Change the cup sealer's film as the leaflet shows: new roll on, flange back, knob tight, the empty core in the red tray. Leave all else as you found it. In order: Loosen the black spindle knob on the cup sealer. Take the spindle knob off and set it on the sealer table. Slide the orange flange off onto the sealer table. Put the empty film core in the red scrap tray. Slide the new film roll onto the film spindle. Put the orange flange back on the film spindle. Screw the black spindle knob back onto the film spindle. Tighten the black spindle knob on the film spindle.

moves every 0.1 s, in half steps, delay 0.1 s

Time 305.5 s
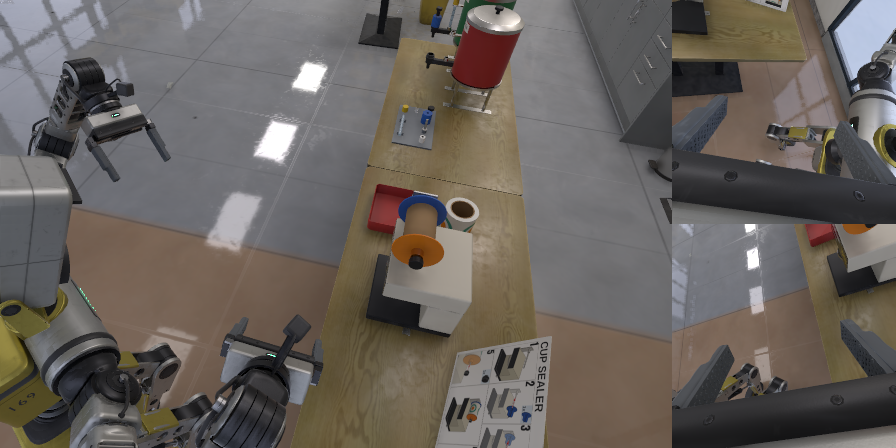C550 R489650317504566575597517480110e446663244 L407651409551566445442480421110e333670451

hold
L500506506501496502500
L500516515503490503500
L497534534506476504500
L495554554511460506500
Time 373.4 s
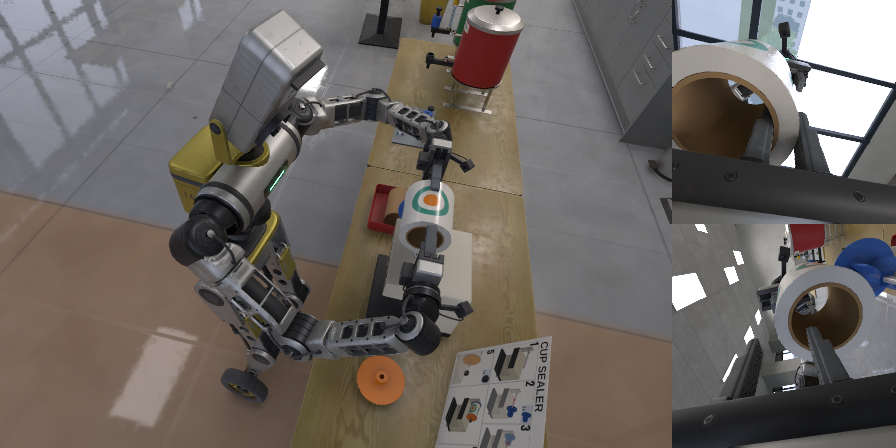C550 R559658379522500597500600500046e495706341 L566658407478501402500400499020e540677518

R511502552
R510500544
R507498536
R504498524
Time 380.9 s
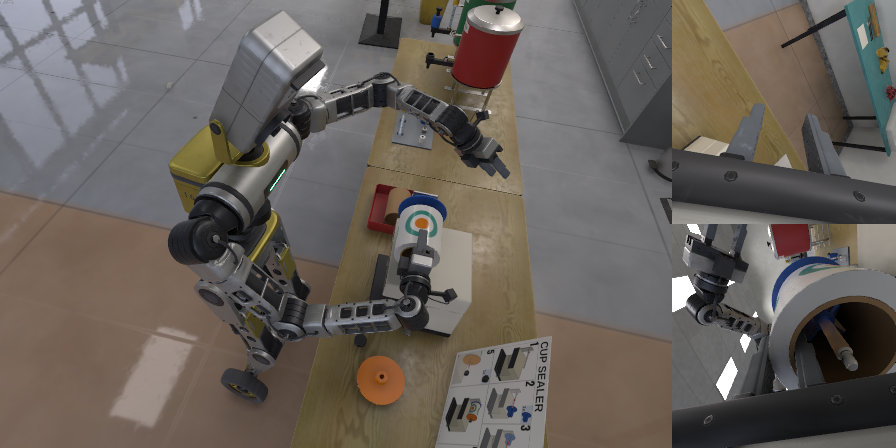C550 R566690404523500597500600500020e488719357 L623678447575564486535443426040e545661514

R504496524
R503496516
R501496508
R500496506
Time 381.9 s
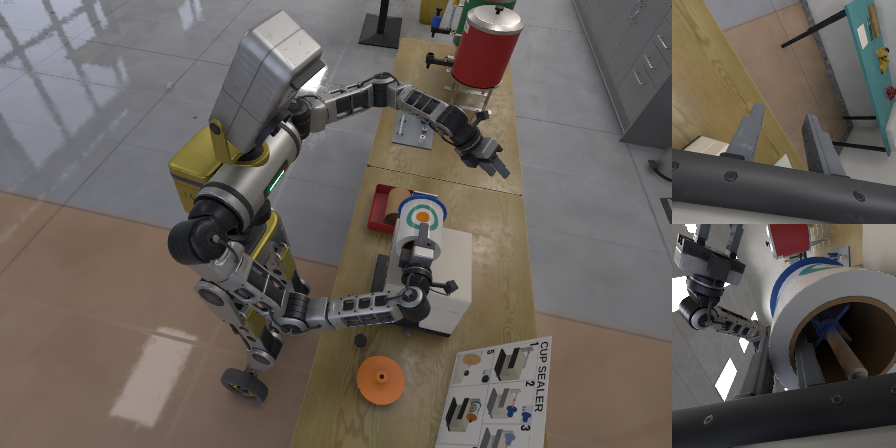C550 R568690408523500597499600500020e489718361 L622678447576564486534443426040e545661515

R500500500
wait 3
R501498502500500500512
R500498504502500499500
R498496505
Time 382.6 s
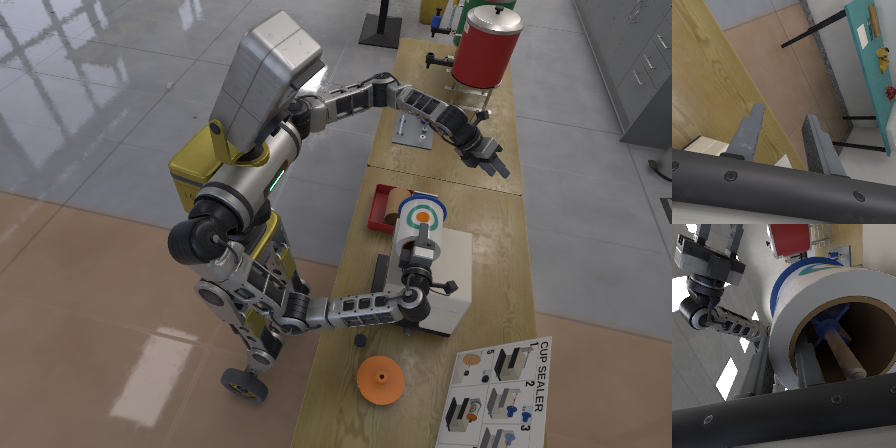C550 R568690408522500597499600500032e489719361 L622678447576564486534443426040e545661515

R499500503502500499500
hold
hold
hold
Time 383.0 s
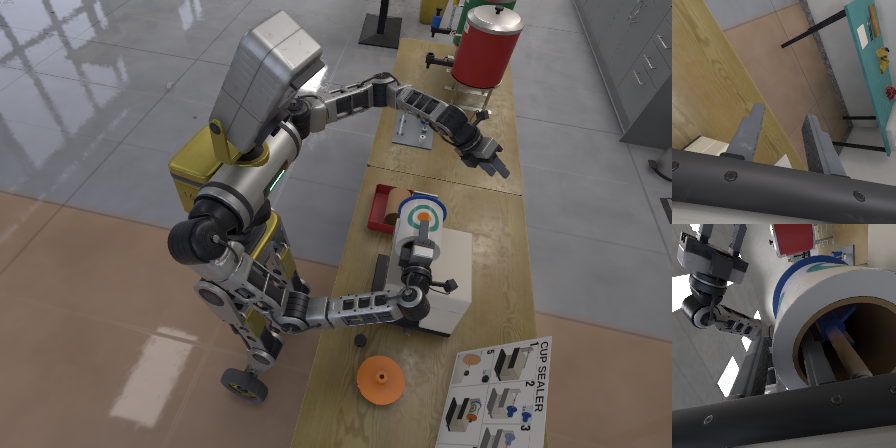C550 R568690409522498597500600502032e489719361 L622678447576564486534443426040e545661515

R497500493
R495500483
R492498466
R490498450
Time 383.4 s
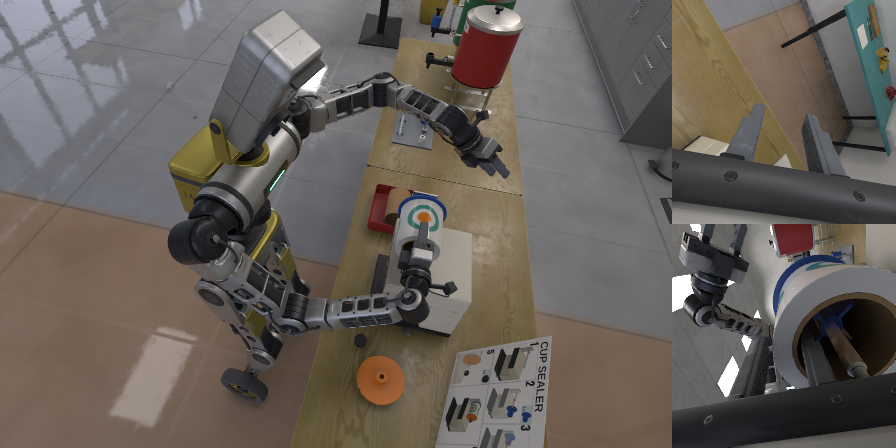C550 R567690406522499597500600501032e489719361 L622678447575564486534443426040e545661514

R485496428499500498500
R482494412497500497500
R479490400491500493500e493488447
R478488396482502488500e495484441
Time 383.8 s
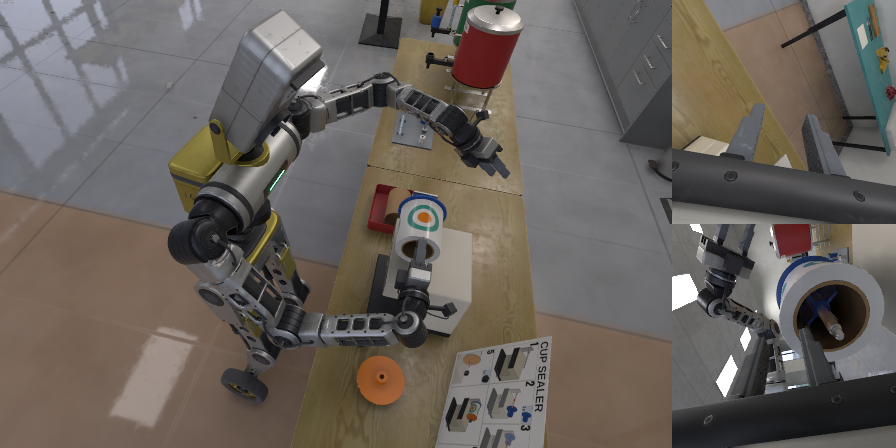C550 R563689390523500597502600499032e487719352 L622678447576564486534443426040e545661515

R478490403471506484500e491480437
R481496415463512483500e485480435
R487510434453518485500e478484442
R492524451445522488500e475490450
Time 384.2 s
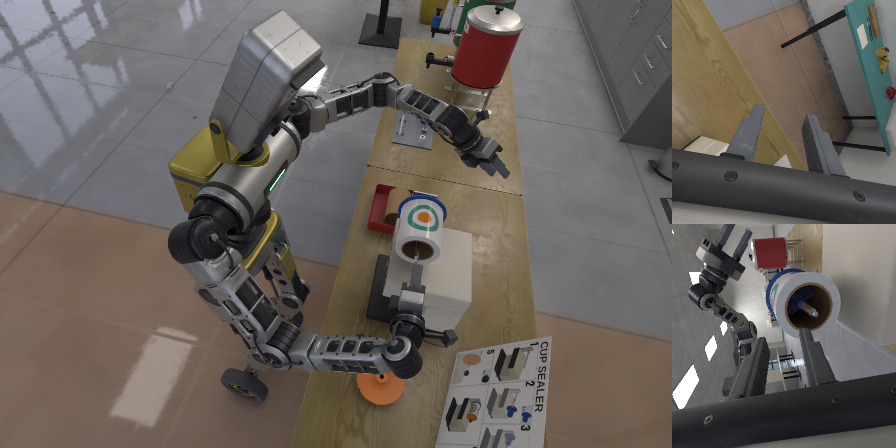C550 R558687371530520593511596476032e484715339 L622678447576564486534443426040e545661515

R495532463440526493500e473492457
R495536467437528494500e473490462
R495536467438526496500e478486464
R494536466438524498500e483484466
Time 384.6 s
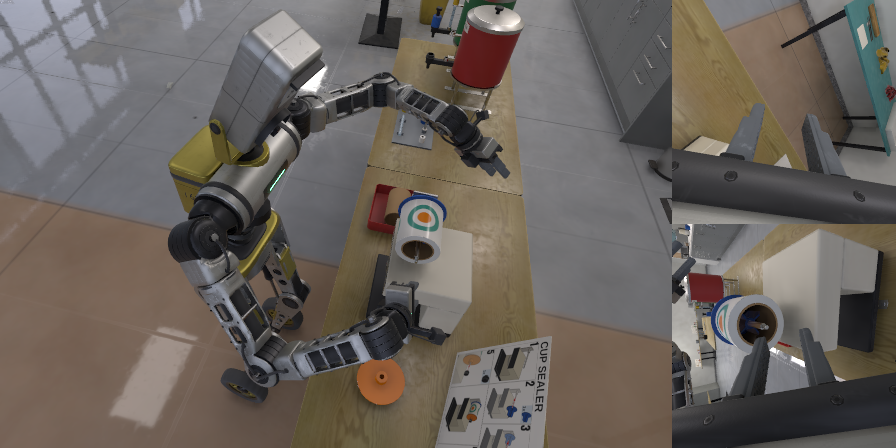C550 R557694363548555568507575434032e478713330 L622678447576564486534443426040e545661515

R494538466436522499500e489482470
R493542464439516500500
R490558465447508498500
R488576466455498497500
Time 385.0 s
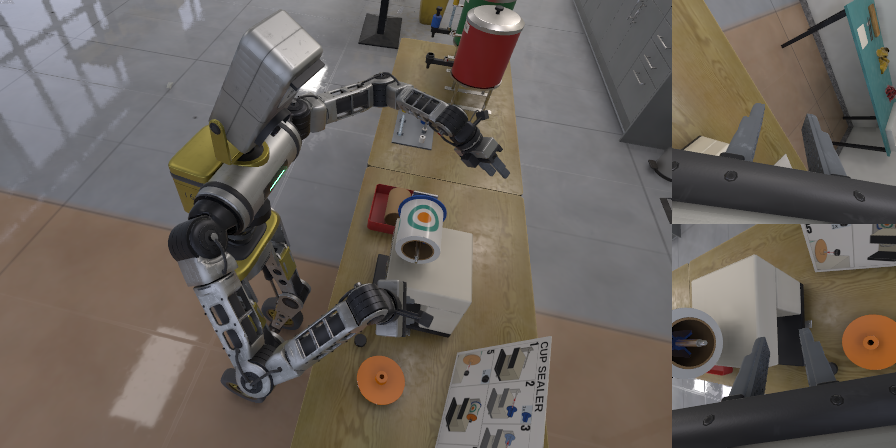C550 R556703355555578530496539408032e475709323 L622678447575564486534443426040e545661514

R487598469466486497500
R488614471474478496500
R486624471481474495500
R486626471482474494500e430522499
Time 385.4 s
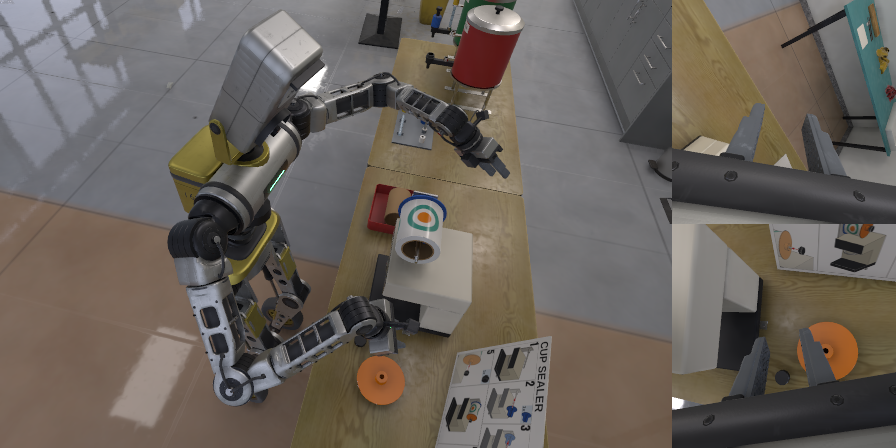C550 R553725349555582517507516402032e464712320 L622678447575564486534443426040e545661514

R486624473482474494500
R488618477482476494500
R490600482487482495500
R493580488492488497500
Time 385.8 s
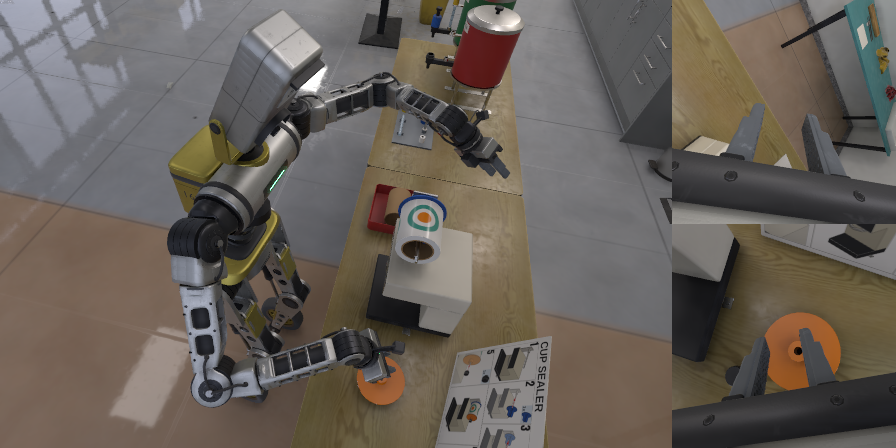C550 R550751343555582517526503403032e451716320 L622678447576564486534443426040e545661515

R498552494
R499528498
R500510500500500500500
hold
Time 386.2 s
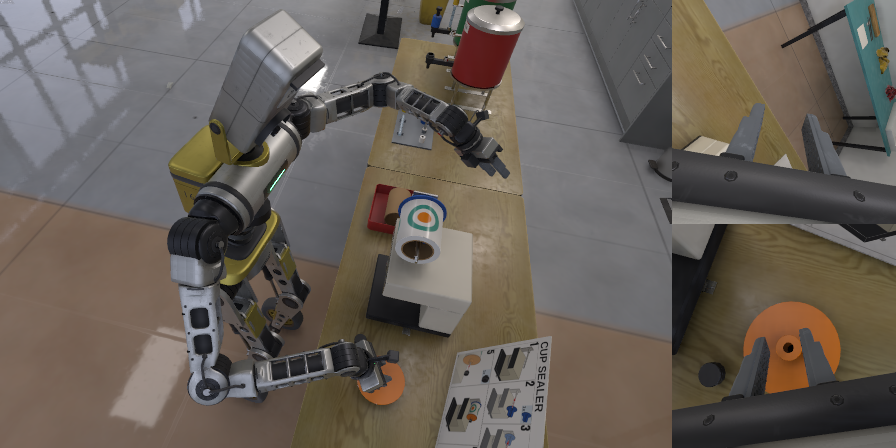C550 R549760342555582517529500404032e448717321 L622678447575564486534443426040e545661515

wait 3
R501500502
hold
R500502500
hold
hold
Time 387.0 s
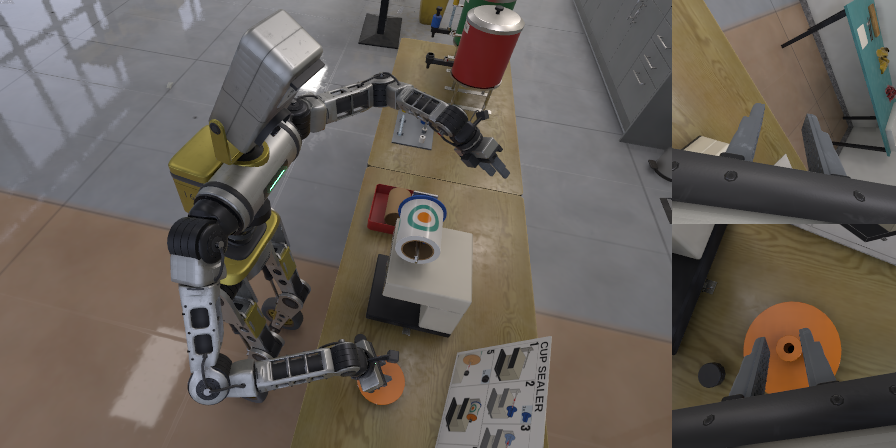C550 R550761342555582517530500404032e448717322 L622678447576564486534443426040e545661515

R500502500500500500518
R500508500
R500516500
R500528500
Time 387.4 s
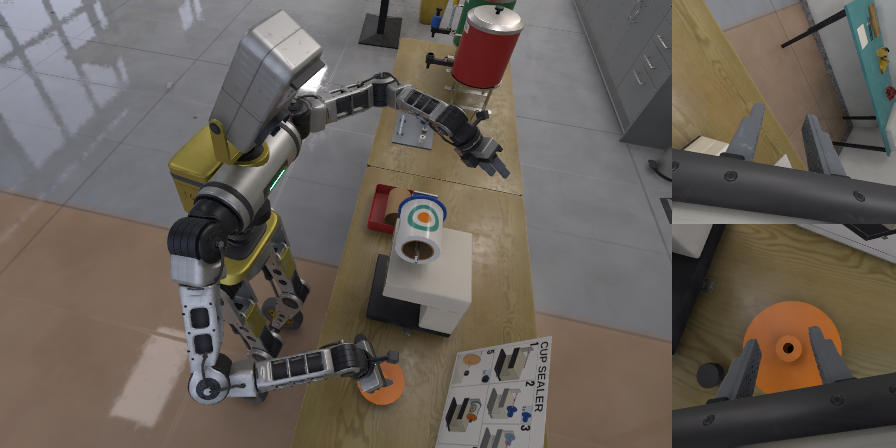C550 R550762342555582517529500404050e448718322 L622678447576564486534443426040e545661514

R500538500
R500540500
R500534500
R500524500
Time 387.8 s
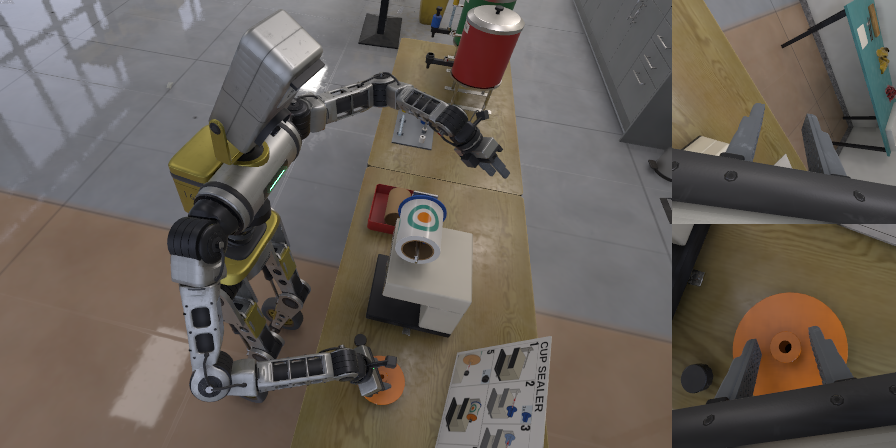C550 R550769342555582517530500404050e448719324 L622678447575564486534443426040e545661514

R500514500
hold
R500502500
hold
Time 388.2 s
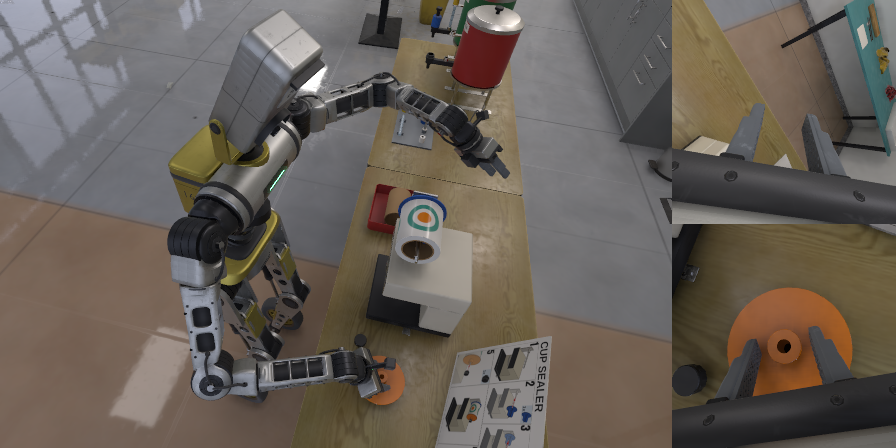C550 R550772342555582517530500404050e448720325 L622678447576564486534443426040e545661514

hold
R500500500500500500460
R500500500500500500460
R500500500500500500460
R500500500500500500490
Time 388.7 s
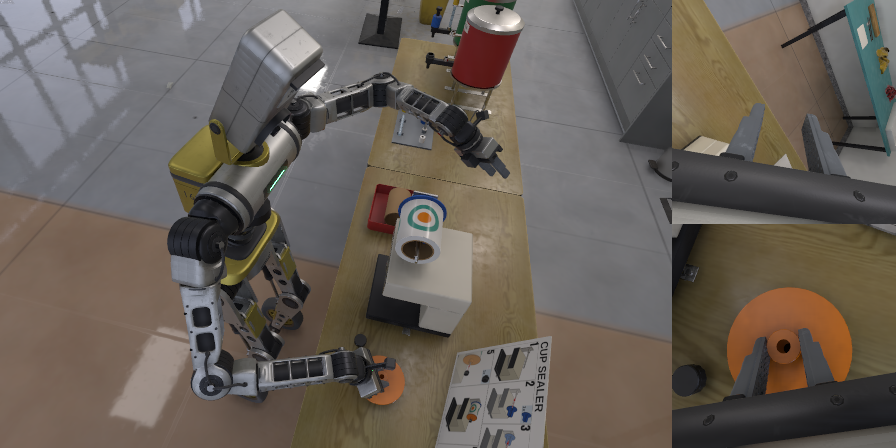C550 R550772342555582517530500404030e448720325 L622678447576564486534443426040e545661514

R500500500500500500490
R500500500500500500490
R500498500
R500492500
R500480500
R500458500504504498500
R502434504512508497500
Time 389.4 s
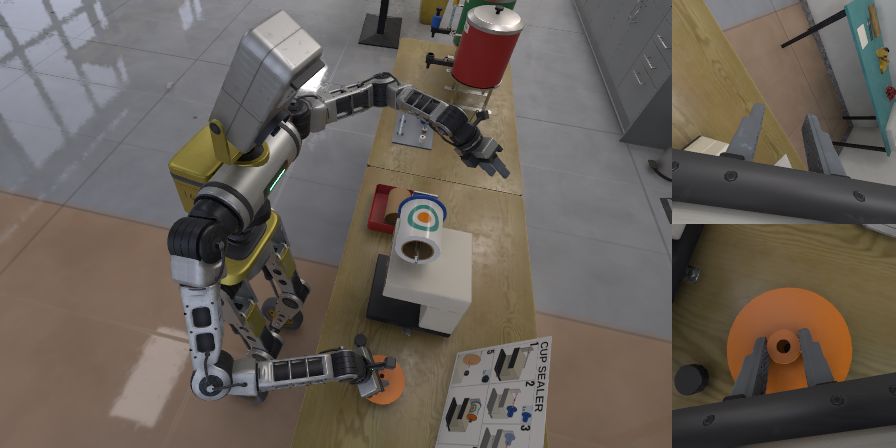C550 R550770342555582517530500404030e448720324 L622678447575564486534443426040e545661515

R503410507524514496500
R507392510535520496500
R508380514546526496500e497496493
R511374515555528496500
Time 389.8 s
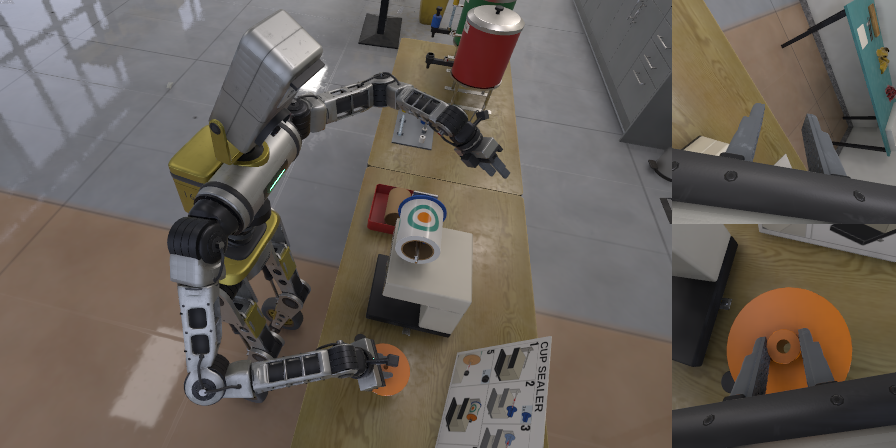C550 R550752344559577524520515403030e447717321 L622678447576564486534443426040e545661514

R510378519560530498500
R513384525565530499500
R516398532570530501500
R519412540575530503500
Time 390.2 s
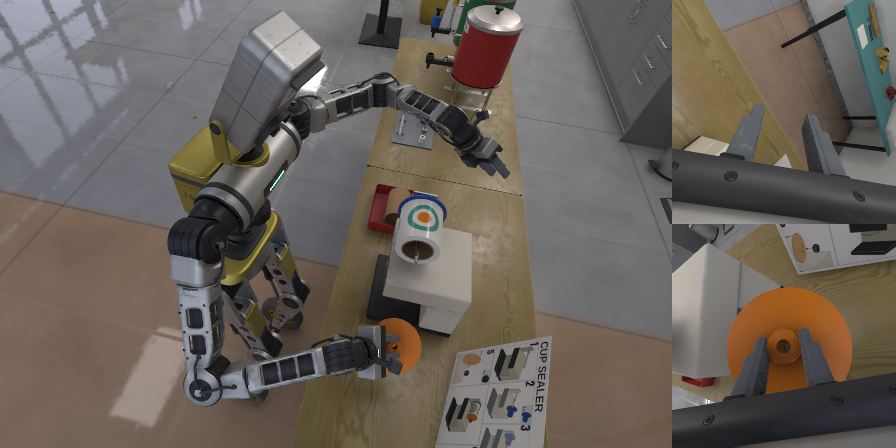C550 R552726348568561541500555416030e448718321 L622678447576564486534443426040e545661514

R520424552581526507500
R520434563583520511500e526536561
R523444575580510514500e533534567
R522456584572504515500e534528566
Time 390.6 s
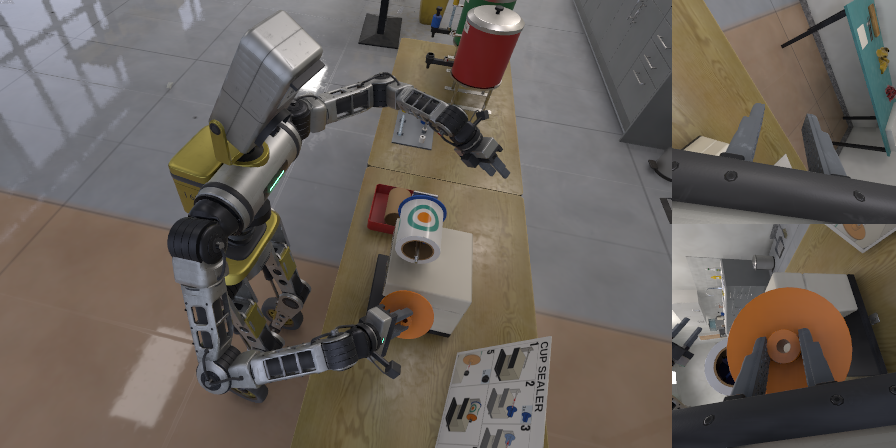C550 R557709358575536556485591462030e452724330 L622678447576564486534443426040e545661514

R518468579556498513500e530522557
R513480566537496510500
R510490544520498507500
R506496524
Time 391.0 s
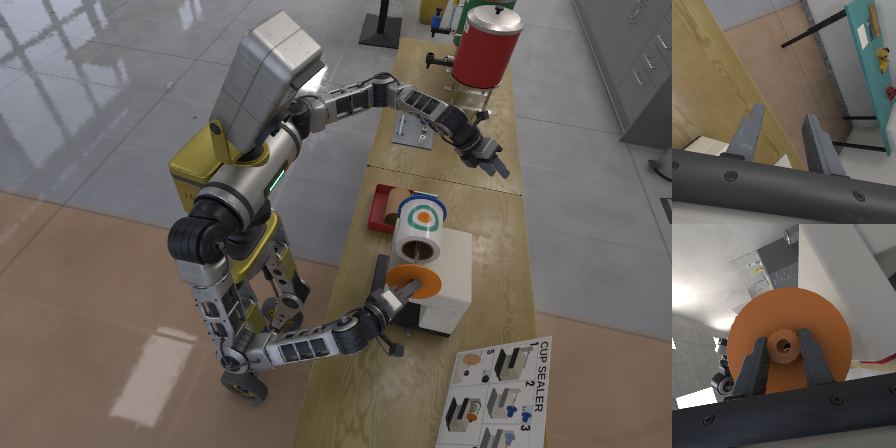C550 R561702374573517567476597502030e459729342 L622678447575564486535443426040e545661514

R502500510502500499500
hold
hold
hold
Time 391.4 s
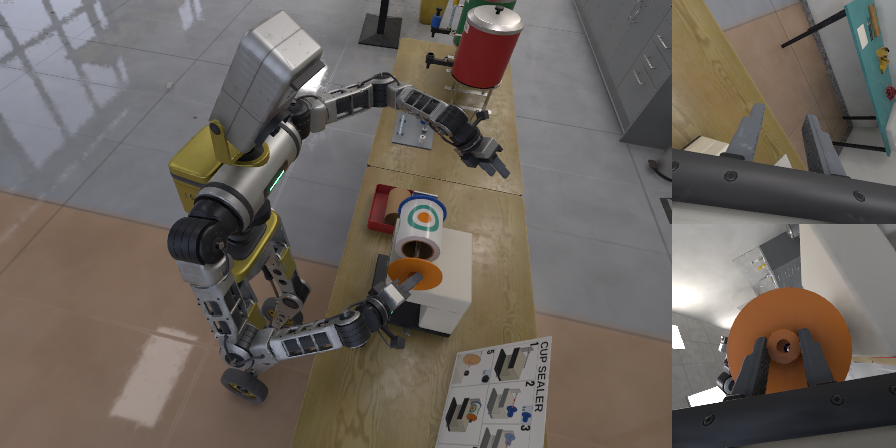C550 R562702378572515567475597506030e459729344 L622678447576564486534443426040e545661514

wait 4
R499502503
R500502506
R502500514500498500500
R505500522
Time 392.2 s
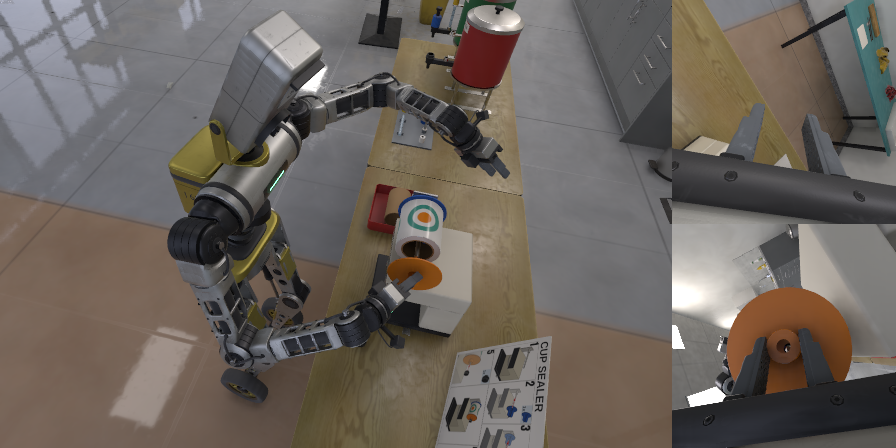C550 R562702378572515567475597506030e459729345 L622678447576564486534443426040e545661514

R505500526
R505500526
R505500528
R506498530
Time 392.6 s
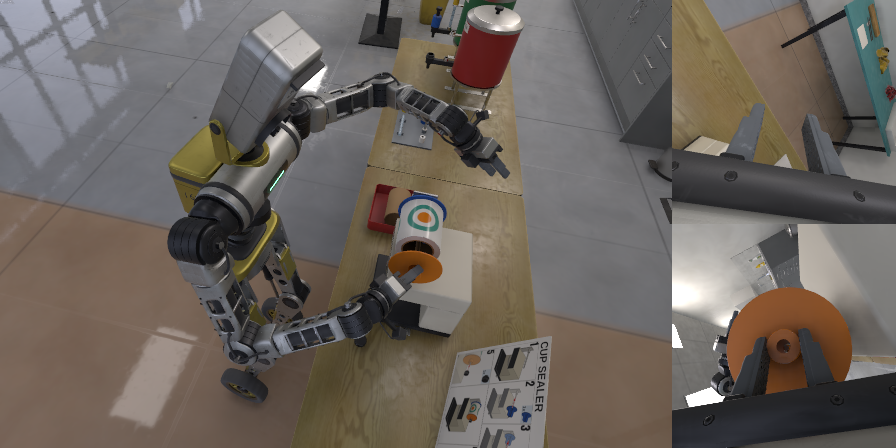C550 R563702384572515568475597506030e461730347 L622678447576564486534443426040e545661514

R507500536
R507500536
R506500534
R506500530
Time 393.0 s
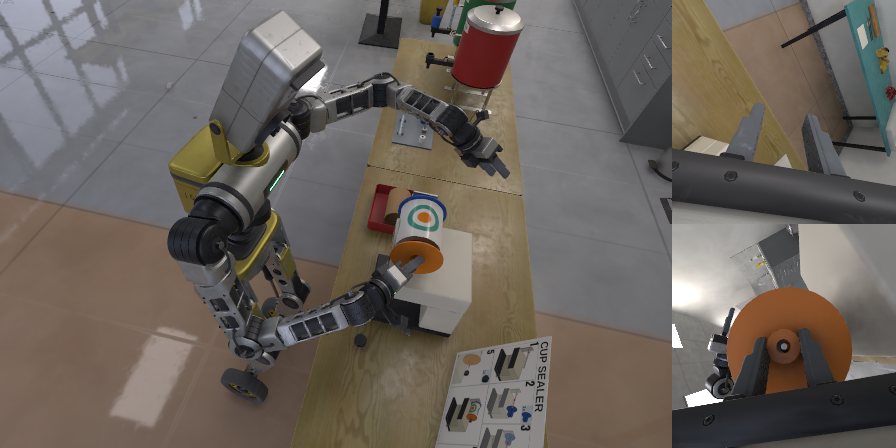C550 R565702391572515568475597506030e463730350 L622678447576564486534443426040e545661514

R505500526
R502500521
R502500514
R501500508
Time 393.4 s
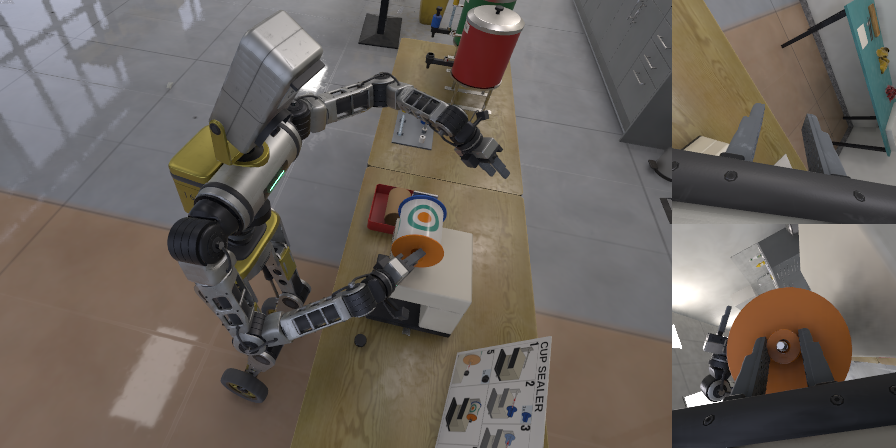C550 R566702396572515568475597506030e464731353 L623678447575564486534443426040e545661514

R500500504
R500500504 L501500502
hold
hold
R500500500500500500500
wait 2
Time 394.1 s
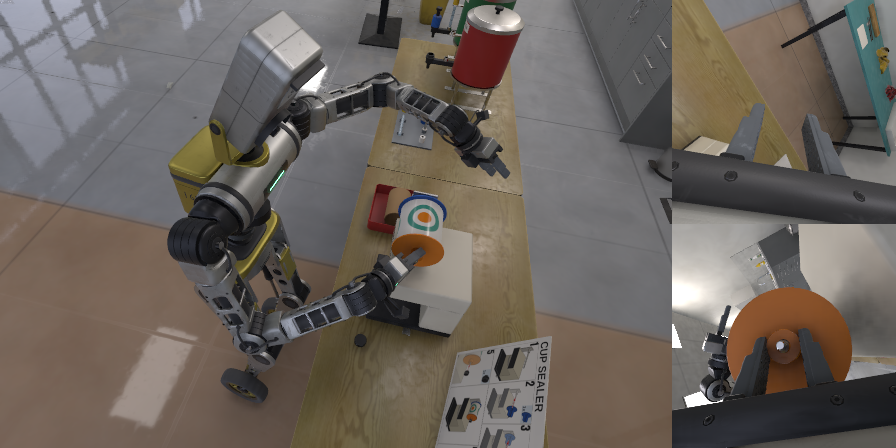C550 R566702396572515568475597506030e464731354 L623678447575564486534443426040e545661515

hold
R501500502500500500520
hold
R500500504
hold
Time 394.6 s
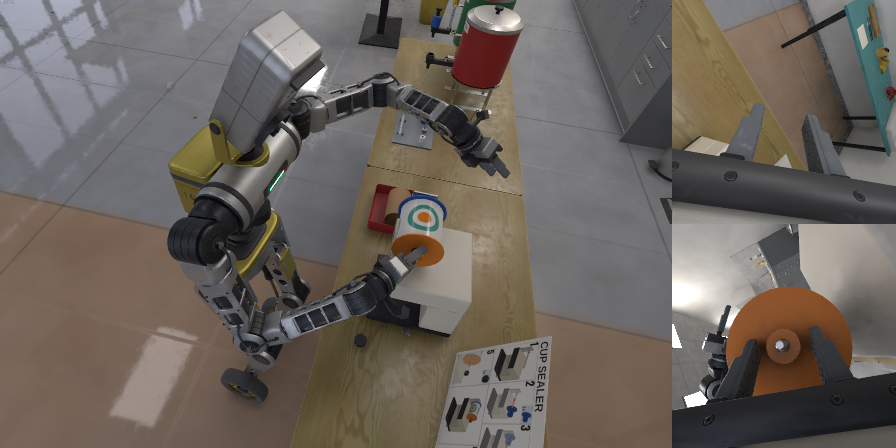C550 R566702396572515568475597506050e464731354 L623678447576564486534443426040e545661515

R500500500500498500500
hold
R500500500500500500500
R500500494
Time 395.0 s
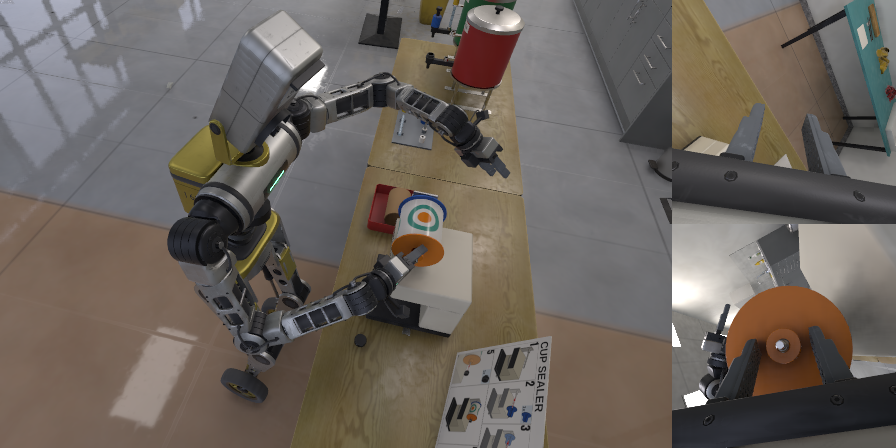C550 R566702396571515568475597506050e465731354 L623678447575564486534443426040e545661515

R497500484
R493500464
R488500446
R484500426501502497500
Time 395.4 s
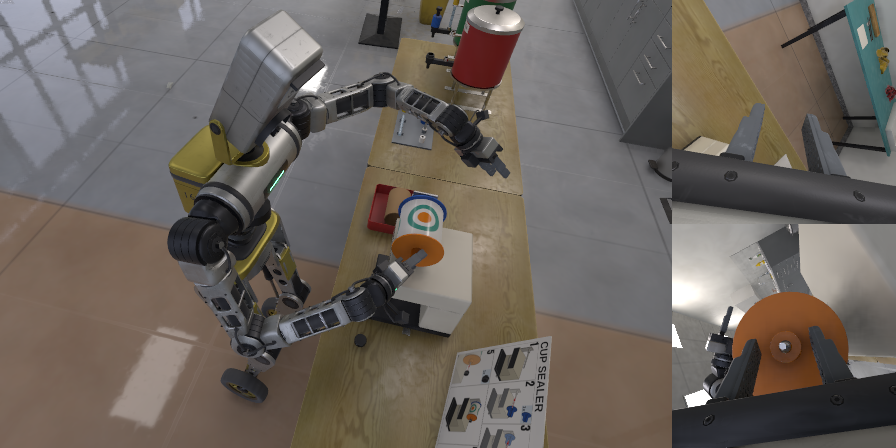C550 R565702391572515568475597506050e464730351 L623678447575564486534443426040e545661515

R480498413
R477502414491500495500
R476508423477496492500
R476516443459488491500
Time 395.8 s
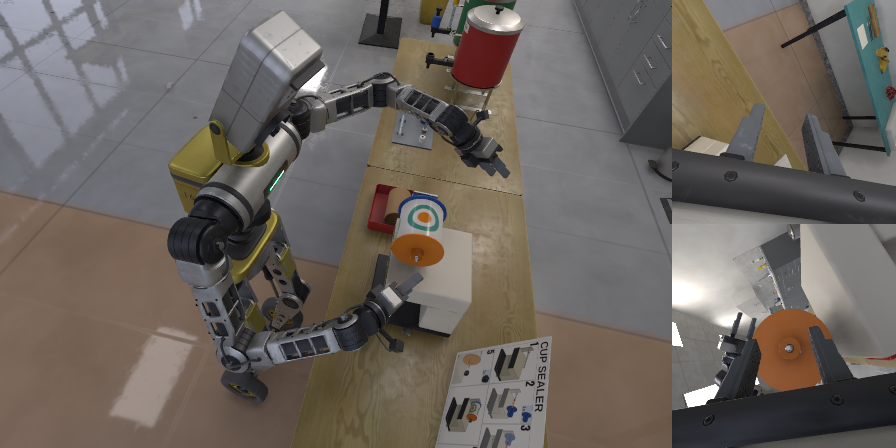C550 R560702374573515567478597502050e458729342 L623678447576564486534443426040e545661515

R475524463441480490500
R475530476431470490500e513462443
R473534483429462491500
R472536486430456493500
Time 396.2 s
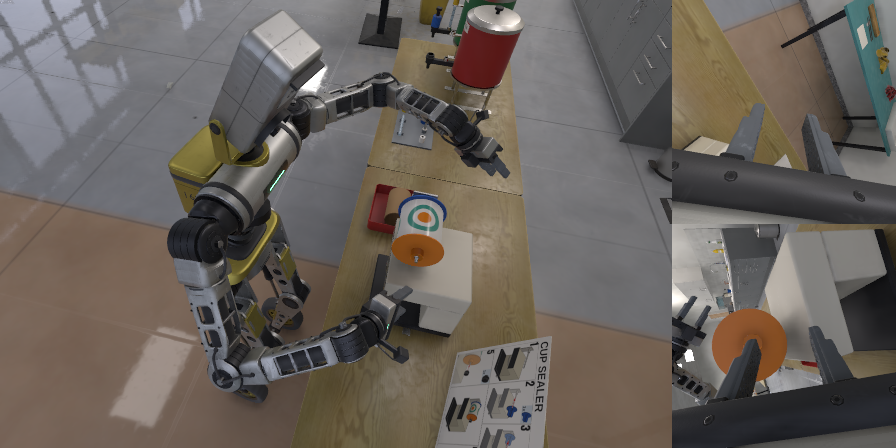C550 R555708366563540567488589457050e457722330 L623678447576564486534443426040e545661515

R472538486432454494500
R471546488436454497500
R470562495439456504500
R468584502442462512500
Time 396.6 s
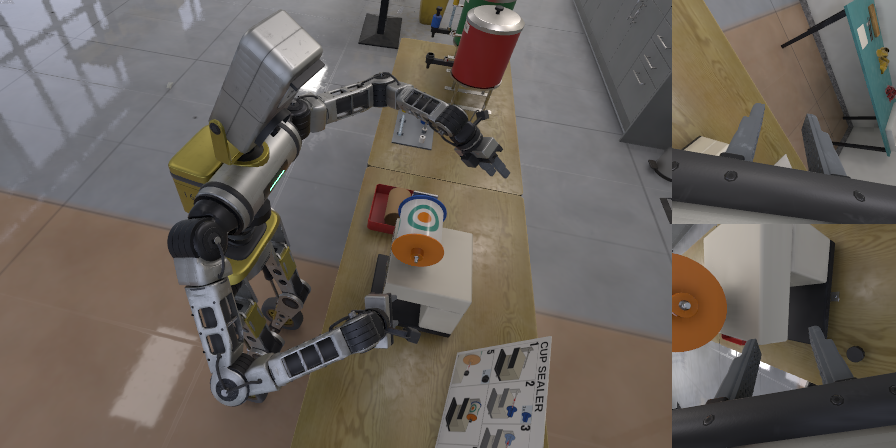C550 R548717364543570557512558419050e462713320 L623678447576564486534443426040e545661515

R470602511443470515500
R468616516446476521500
R469622520447480524500e533514532
R469622520452480525500e534520540
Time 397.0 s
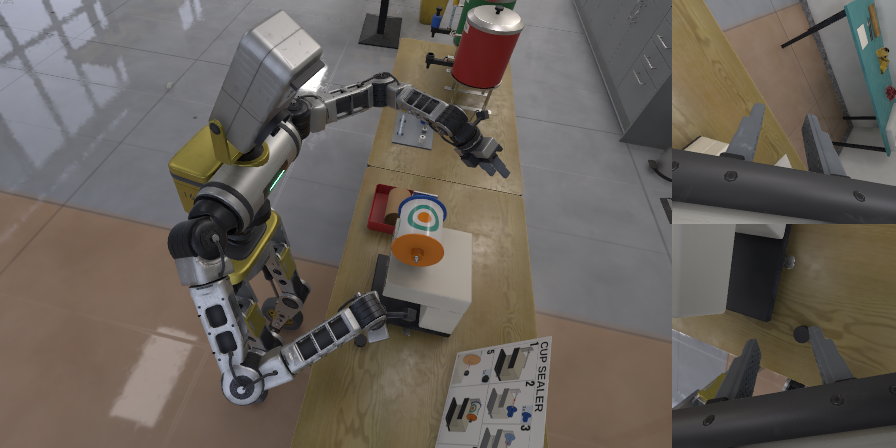C550 R542740366521593530525524406050e467710320 L623678447576564486534443426040e545661515

R473614518456480525500e533518542
R477598512465486521500
R484580509478490514500
R491556504488494507500
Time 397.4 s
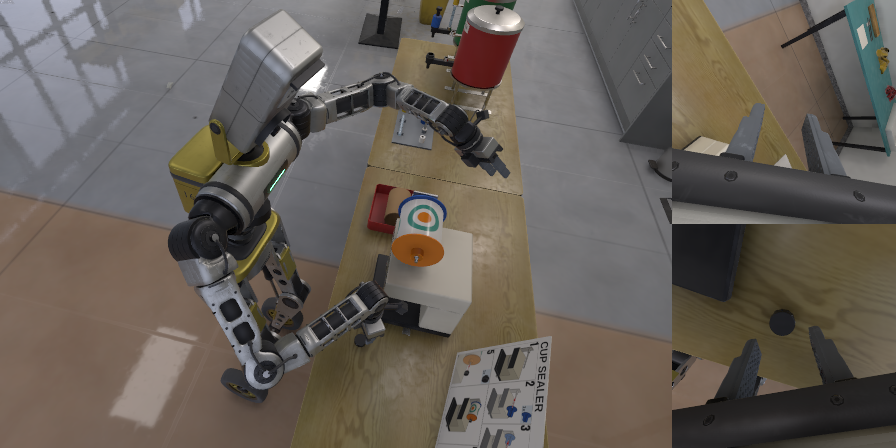C550 R537763370502600503535502406050e474714328 L623678447576564486534443426040e545661515

R496532502
R499514503
hold
hold
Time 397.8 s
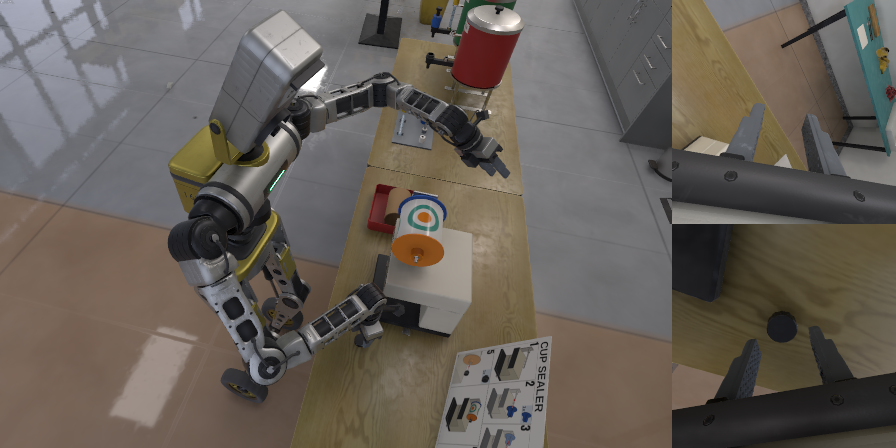C550 R536769370500600500537500407050e475716331 L623678447576564486534443426040e545661515

hold
R500506500
R500516500
R500530500
R500540500
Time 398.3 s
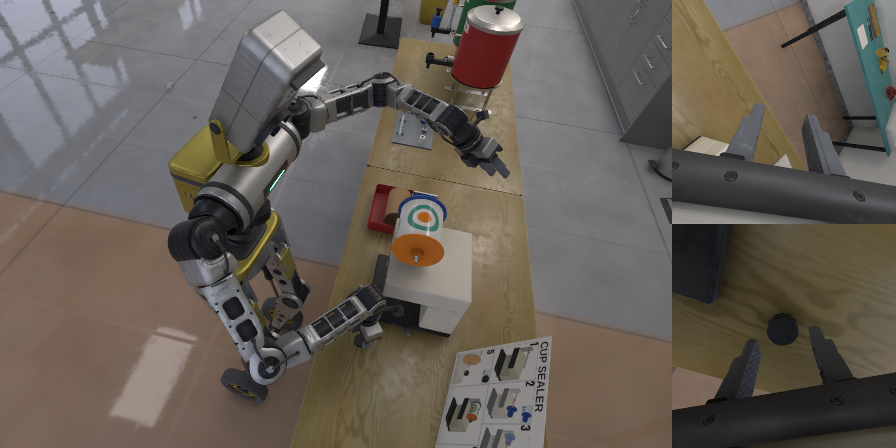C550 R536771370500600500537500407050e475716331 L623678447576564486534443426040e545661515

R501540502
R501534502
R498524501
R500514500
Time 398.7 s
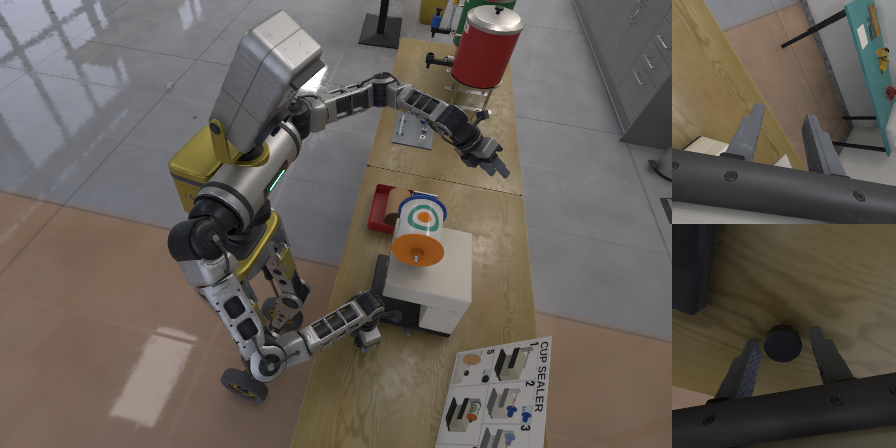C550 R536779371500600500537500407050e474718333 L623678447575564486534443426040e545661515

R500506500
hold
R500500500
hold
R500500500500500500460
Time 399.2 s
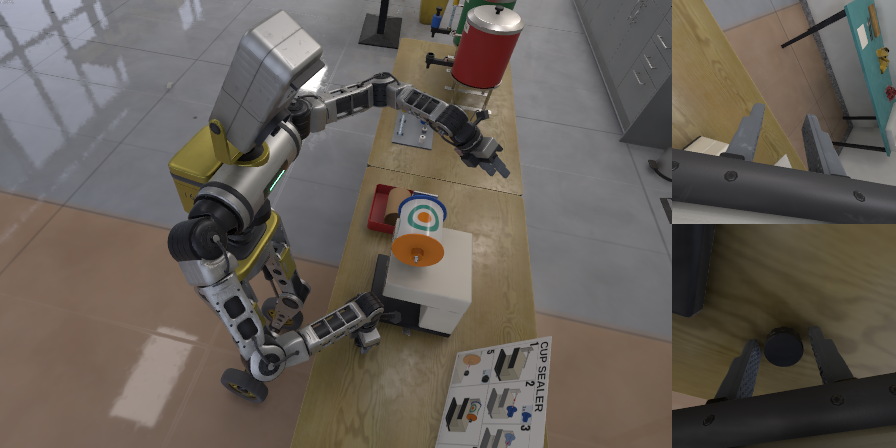C550 R536780371500600500537500407050e474718334 L623678447576564486534443426040e545661515

R500500500500500500460
R500500500500500500464
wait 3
R500498500
R500490500
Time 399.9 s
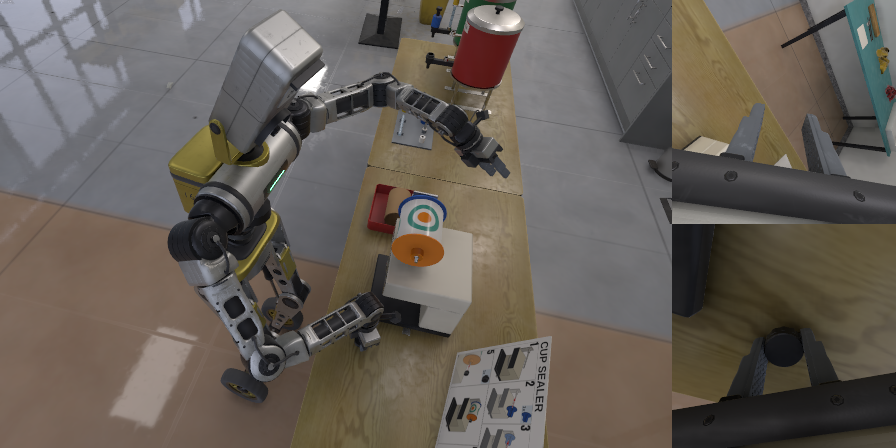C550 R536781371500600500537500407035e474718334 L623678447576564486534443426040e545661515

R502480499500498500500
R503464497504492500500
R504448494510480498500
R509434490517462495500
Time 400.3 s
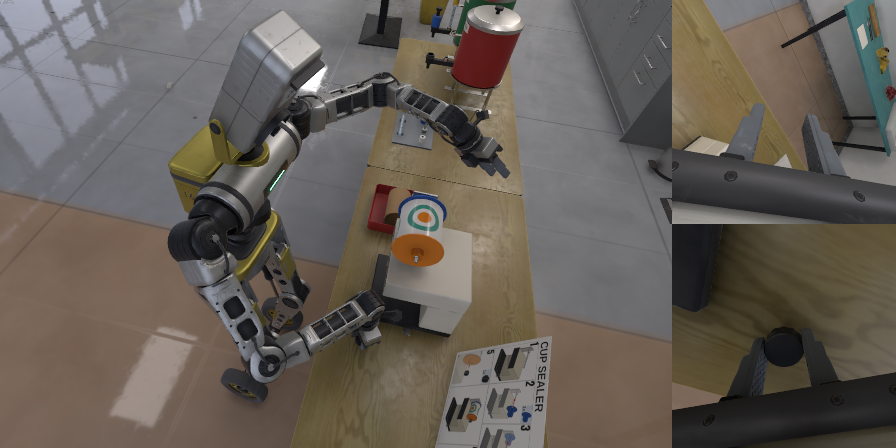C550 R536776370500600501539501408035e474717332 L623678447575564486534443426040e545661515

R514426487526444489500e490472456
R519424483532430482500e484470452
R522424480535422474500e482466453
R521424478534420468500e482466458
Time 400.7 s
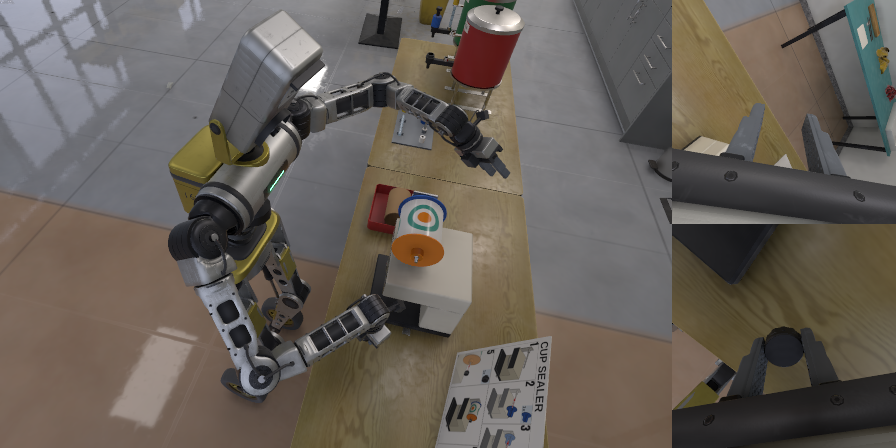C550 R539761368505598519571510430035e472711323 L623678447575564486534443426040e545661515

R522424480535422464500e483472464
R521424483534426457500e485480474
R523422488536432452500
R523424499539442449500
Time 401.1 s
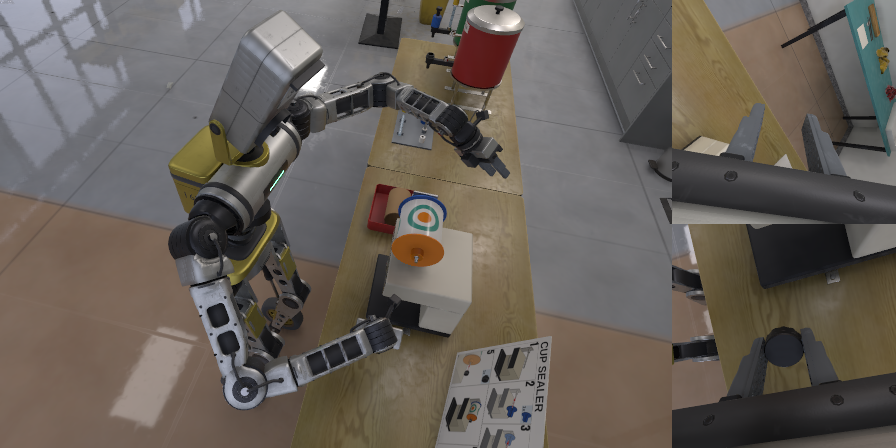C550 R543745363511587547598497481035e469705315 L623678447575564486534443426040e545661515

R525426507544452449500
R525428513545460448500
R527426519546468446500
R526426520548474443500
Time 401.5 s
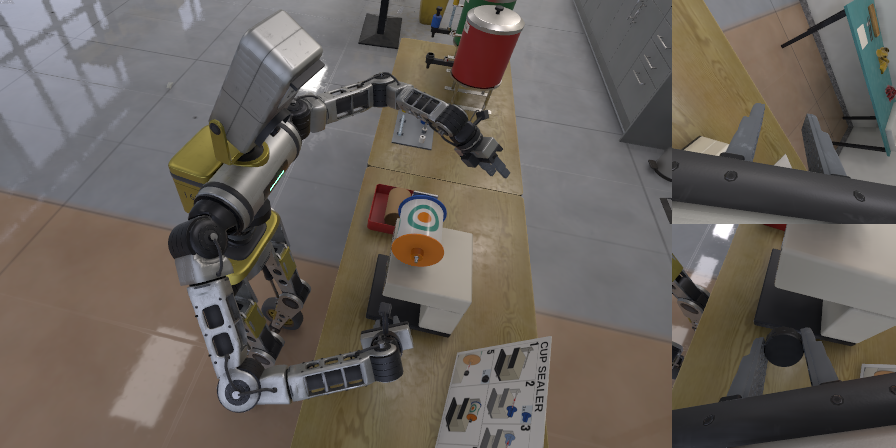C550 R548728364518562576591460511035e468705315 L623678447576564486534443426040e545661515

R526426520547478441500
R526428521543482438500
R527430528537486434500
R529442544528490432500
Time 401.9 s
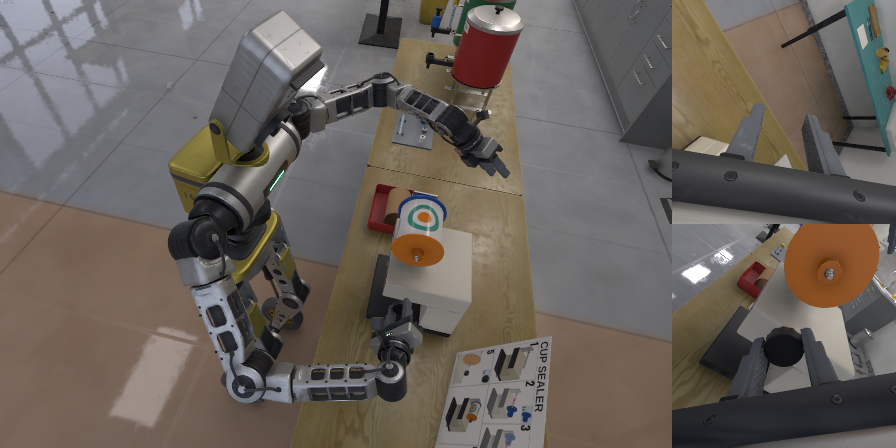C550 R554713368523524594563423505035e471711322 L623678447575564486534443426040e545661515

R530454561515492433500
R527472569504496444500
R521484565498498460500
R513494547497500477500
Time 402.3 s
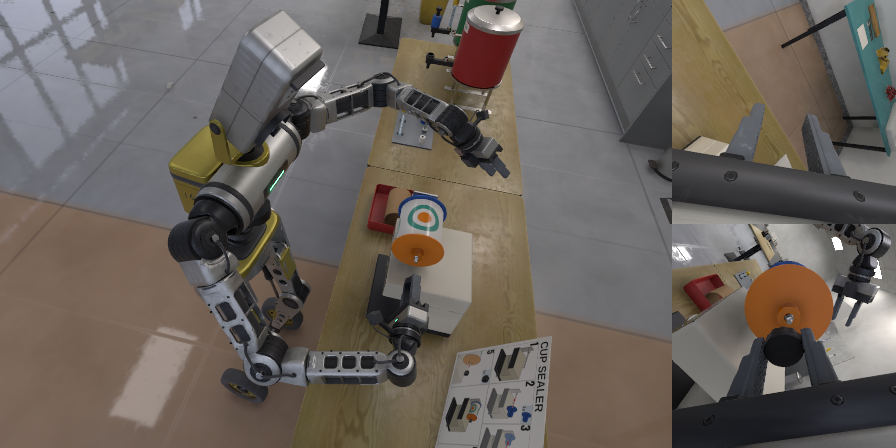C550 R561703379522501597521402496035e477715332 L623678447575564486535443426040e545661515

R506496526
R502500510499500498500
hold
hold
